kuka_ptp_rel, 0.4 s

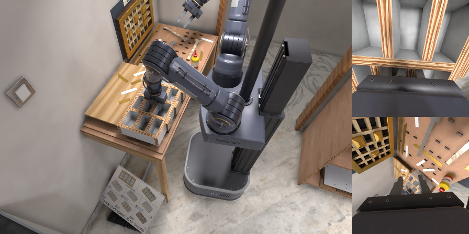R joints 97 15 43 106 30 60 -6, 354 -435 1059, 54 50 -68, -72 -14 -68, 40. L joints -16 53 5 109 -44 36 -41, 403 54 871, -2 3 -100, -98 18 3, 18. Torso joints 585. Base. Camera 151 770 1879, 12 -55 -83, -98 -19 -2

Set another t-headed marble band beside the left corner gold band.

R: PTP_REL {A1 -0.07, A2 0.05, A3 -0.01, A4 -0.05, A5 -0.05, A6 -0.03, A7 0.08}
L: PTP_REL {A1 0.52, A2 0.74, A3 -0.19, A4 0.02, A5 -0.60, A6 -1.79, A7 -0.07}
L: GRIP(0.0)
